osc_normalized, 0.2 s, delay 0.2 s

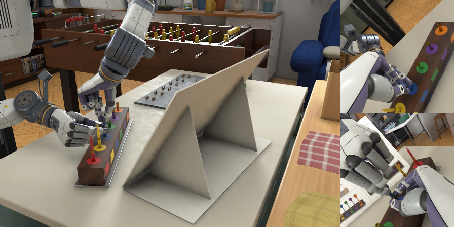R 475 83 73, 62 74 -28, 77 -64 0, 0, tips 16 37 125, 17 55 125, 7 45 63, -10 43 56, -22 41 51. L 477 84 107, -1 -2 -100, 100 8 -1, 0, tips 17 -39 124, 16 -54 125, 6 -45 64, -10 -43 57, -22 -41 51. Base. Camera 1098 -398 448, -58 71 -40, 78 63 0

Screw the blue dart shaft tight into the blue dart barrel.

[0.000, 0.000, 0.000, 0.000, 0.000, 0.000, 1.00, 0.000, 0.000, 0.000, 0.000, 0.000, 0.000, 0.000, 0.000, 0.000, 0.000, 0.000, 0.000, 0.000, 0.000, 0.000, -0.002, 0.003, -0.002, -0.004, 0.009, -0.127, 1.00, -0.003, 0.022, 0.011, -0.002, -0.017, 0.009, 0.000, 0.000, 0.000, 0.000, 0.000, 0.000, 0.000, 0.000, 0.000, 0.000, 0.000, 0.000]
